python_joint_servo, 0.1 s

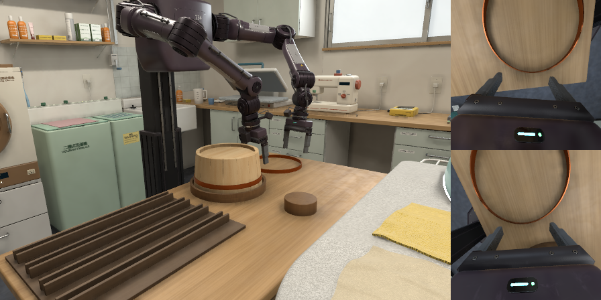R joints 76 5 -118 84 -50 -11 -91, 397 56 55, 3 15 -99, 98 -20 0, 100. L joints 81 50 -123 88 -46 4 -154, 445 277 53, -3 -16 -99, -98 20 0, 100. Torso joints 863. Base. Camera 1082 -892 401, -64 72 -26, 75 66 -3
right.servo_j([1.331, 0.087, -2.068, 1.462, -0.869, -0.188, -1.582])
right.gripper.move(0.100)
left.servo_j([1.409, 0.880, -2.140, 1.532, -0.797, 0.066, -2.694])
left.gripper.move(0.100)
torso.move(0.863)
base.move(0.000, 0.000, 0.000)

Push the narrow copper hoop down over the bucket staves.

right.servo_j([1.287, 0.067, -2.094, 1.409, -0.831, -0.197, -1.608])
left.servo_j([1.360, 0.851, -2.148, 1.495, -0.760, 0.053, -2.699])
